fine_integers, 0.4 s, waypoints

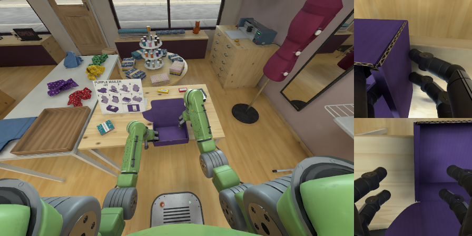R 544 -112 128, 6 1 -100, -5 100 1, 79, tips 18 -42 146, 18 53 147, -18 46 147, -18 -42 147. L 514 138 24, 27 -17 -95, 2 99 -17, 11, tips 18 1 145, 18 -25 145, -18 -24 145, -18 2 145. Base. Camera 110 -5 776, 60 -4 -80, -7 -100 0
54395,-11173,12799,-719,30811,178,7880,1838,-4191,14629,1842,5289,14729,-1842,4580,14677,-1842,-4169,14671,51418,13789,2443,-81,28529,-2457,1084,1849,137,14471,1842,-2547,14507,-1842,-2448,14534,-1842,156,14508,0,0,0

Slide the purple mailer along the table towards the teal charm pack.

54039,-10937,13332,-725,30836,124,7031,1839,-4274,14628,1842,4336,14636,-1842,4380,14656,-1842,-4318,14665,50926,14004,9339,-445,29471,-1532,5730,1849,3124,14589,1842,-4729,14624,-1842,-4625,14649,-1842,3180,14605,-23,12,-1
